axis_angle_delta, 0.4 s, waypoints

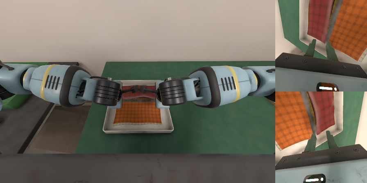R 480 -101 87, 55 1 -84, 84 1 55, 33. L 479 92 87, 55 0 -84, -84 -1 -55, 33. Base. Head 0 52. Camera 198 0 481, 62 0 -79, 0 -100 0

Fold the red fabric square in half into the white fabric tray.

right position: -1.0 -3.0 4.0; rotation: 0.00 1.00 0.01 9.2; gripper: 6.3
left position: -1.0 3.0 3.0; rotation: 0.03 1.00 0.00 9.2; gripper: 6.4
base: 0.0 0.0 0.0
head: 0.5 0.0
